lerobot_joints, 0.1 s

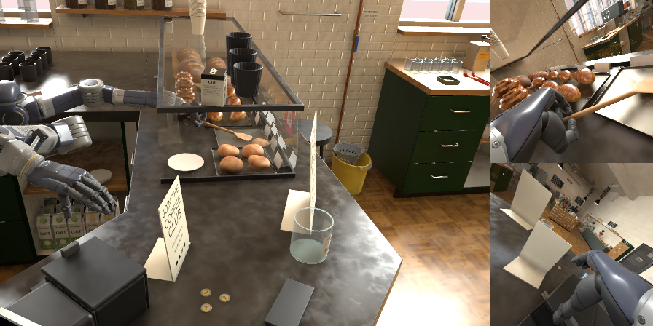R joints -6 109 61 100 -56 -99 -68, 457 -471 202, 36 -11 -93, 88 -29 38, 96, tips 15 -12 123, 21 106 124, 4 106 125, -13 107 122, -28 104 102. L joints 26 94 -94 42 41 -65 89, 776 367 31, 39 15 -91, -50 -79 -34, 0, tips 18 -36 106, 19 -56 108, 7 -45 63, -10 -43 56, -22 -42 51. Torso joints 492. Camera 645 -1258 750, 17 86 -49, 98 -17 5
{"right_j1.pos": -5.7, "right_j2.pos": 109.1, "right_j3.pos": 60.9, "right_j4.pos": 100.1, "right_j5.pos": -55.6, "right_j6.pos": -99.2, "right_j7.pos": -68.1, "right_grip.pos": 100, "right_thumb_x.pos": 15.0, "right_thumb_y.pos": -12.0, "right_thumb_z.pos": 123.1, "right_index_x.pos": 21.1, "right_index_y.pos": 105.7, "right_index_z.pos": 124.2, "right_middle_x.pos": 3.9, "right_middle_y.pos": 106.3, "right_middle_z.pos": 125.3, "right_ring_x.pos": -12.5, "right_ring_y.pos": 106.7, "right_ring_z.pos": 121.6, "right_little_x.pos": -28.1, "right_little_y.pos": 104.4, "right_little_z.pos": 102.2, "left_j1.pos": 25.7, "left_j2.pos": 94.5, "left_j3.pos": -93.6, "left_j4.pos": 41.8, "left_j5.pos": 41.1, "left_j6.pos": -65.4, "left_j7.pos": 88.5, "left_grip.pos": 0, "left_thumb_x.pos": 17.7, "left_thumb_y.pos": -35.6, "left_thumb_z.pos": 106.1, "left_index_x.pos": 18.5, "left_index_y.pos": -56.2, "left_index_z.pos": 108.1, "left_middle_x.pos": 6.6, "left_middle_y.pos": -45.0, "left_middle_z.pos": 63.1, "left_ring_x.pos": -10.1, "left_ring_y.pos": -43.1, "left_ring_z.pos": 56.4, "left_little_x.pos": -21.8, "left_little_y.pos": -41.8, "left_little_z.pos": 51.5, "t1.pos": 491.6}

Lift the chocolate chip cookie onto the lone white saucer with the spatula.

{"right_j1.pos": -5.6, "right_j2.pos": 109.2, "right_j3.pos": 60.8, "right_j4.pos": 100.0, "right_j5.pos": -55.6, "right_j6.pos": -99.2, "right_j7.pos": -68.0, "right_grip.pos": 100, "right_thumb_x.pos": 14.9, "right_thumb_y.pos": -12.0, "right_thumb_z.pos": 123.1, "right_index_x.pos": 21.1, "right_index_y.pos": 105.6, "right_index_z.pos": 124.2, "right_middle_x.pos": 3.9, "right_middle_y.pos": 106.3, "right_middle_z.pos": 125.3, "right_ring_x.pos": -12.6, "right_ring_y.pos": 106.7, "right_ring_z.pos": 121.6, "right_little_x.pos": -28.2, "right_little_y.pos": 104.3, "right_little_z.pos": 102.2, "left_j1.pos": 26.6, "left_j2.pos": 95.0, "left_j3.pos": -94.4, "left_j4.pos": 40.7, "left_j5.pos": 44.2, "left_j6.pos": -60.6, "left_j7.pos": 83.1, "left_grip.pos": 0, "left_thumb_x.pos": 19.8, "left_thumb_y.pos": -51.7, "left_thumb_z.pos": 97.2, "left_index_x.pos": 22.2, "left_index_y.pos": -40.2, "left_index_z.pos": 96.8, "left_middle_x.pos": 6.6, "left_middle_y.pos": -45.0, "left_middle_z.pos": 63.5, "left_ring_x.pos": -10.3, "left_ring_y.pos": -43.0, "left_ring_z.pos": 56.6, "left_little_x.pos": -21.7, "left_little_y.pos": -41.7, "left_little_z.pos": 50.5, "t1.pos": 490.8}
